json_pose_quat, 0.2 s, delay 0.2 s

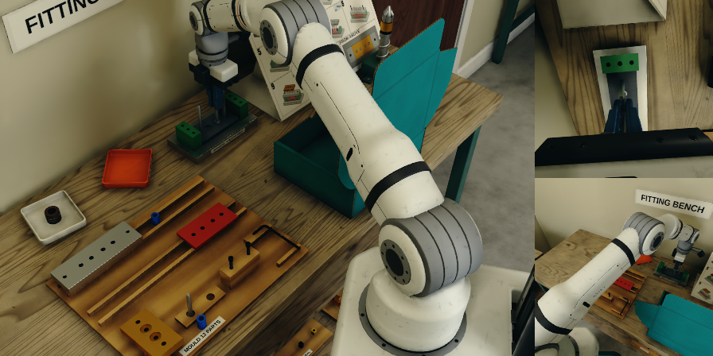R 539 -531 941, 0 0 -100, -87 49 0, 6. Base. Camera 137 646 1913, 17 -69 -70, -97 -23 0
{"arm": {"position": [0.539, -0.531, 0.941], "rotation": [0.000, 0.503, -0.865, 0.001], "gripper": 0.006}, "base": [0.000, 0.000, 0.000]}

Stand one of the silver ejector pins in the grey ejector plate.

{"arm": {"position": [0.539, -0.531, 0.936], "gripper": 0.000}}
